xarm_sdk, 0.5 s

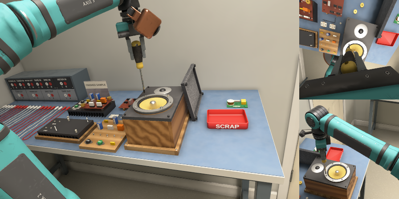R 444 -106 320, 0 0 -100, 45 -90 0, 32. Camera -232 -413 476, 84 36 -42, 33 -93 -15
arm.set_servo_cartesian([443.8, -105.8, 319.5, -179.9, -0.3, 26.4])
arm.set_gripper_position(250)

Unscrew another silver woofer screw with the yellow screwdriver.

arm.set_servo_cartesian([443.6, -105.2, 304.1, -180.0, -0.3, 49.7])
arm.set_gripper_position(175)
